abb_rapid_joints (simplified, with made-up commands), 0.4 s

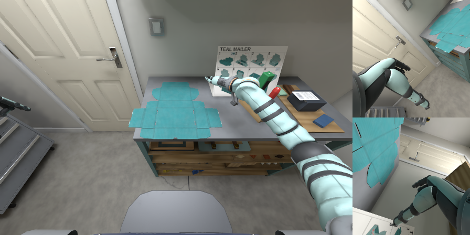R joints 44 44 -27 91 59 -36 -47, 667 -204 180, 88 -13 -46, 24 95 19, 61, tips 13 -11 103, 13 89 104, 5 36 62. L joints -41 81 68 124 118 -90 45, 318 463 279, 0 0 -100, -100 0 0, 60, tips 13 11 103, 13 -88 104, 5 -37 63. Torso joints 281. Base. Head 0 46. Camera 117 2 544, 63 0 -78, 0 -100 0
T_ROB_R: MoveAbsJ [44.1,44.5,-26.6,90.7,58.7,-35.9,-47.0], v10, fine, tool0;
T_ROB_R: g_MoveTo 60.5;
T_ROB_R: Set_thumb [12.7,-10.6,103.2];
T_ROB_R: Set_index [12.6,88.9,103.8];
T_ROB_R: Set_middle [5.2,36.2,62.1];
T_ROB_L: MoveAbsJ [-41.2,81.0,68.4,124.0,118.2,-90.5,45.0], v10, fine, tool0;
T_ROB_L: g_MoveTo 60.2;
T_ROB_L: Set_thumb [12.7,10.6,103.2];
T_ROB_L: Set_index [13.0,-87.7,104.3];
T_ROB_L: Set_middle [5.2,-36.7,62.7];
Set_torso [281.3];
Set_base [0.0,0.0,0.0];
Set_head [0.1,46.0];

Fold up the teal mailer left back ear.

T_ROB_R: MoveAbsJ [46.2,39.3,-20.6,85.0,69.7,-70.4,-9.9], v200, fine, tool0;
T_ROB_R: g_MoveTo 60.8;
T_ROB_R: Set_thumb [12.6,-10.3,103.3];
T_ROB_R: Set_index [13.1,89.0,104.2];
T_ROB_R: Set_middle [5.2,36.2,62.0];
T_ROB_L: MoveAbsJ [-41.2,81.0,68.1,124.0,118.1,-90.3,44.9], v10, fine, tool0;
T_ROB_L: Set_thumb [12.7,10.3,103.3];
T_ROB_L: Set_index [13.2,-89.0,104.2];
T_ROB_L: Set_middle [5.2,-36.1,62.5];
Set_torso [282.2];
Set_base [-0.1,0.2,0.0];
Set_head [0.2,46.0];
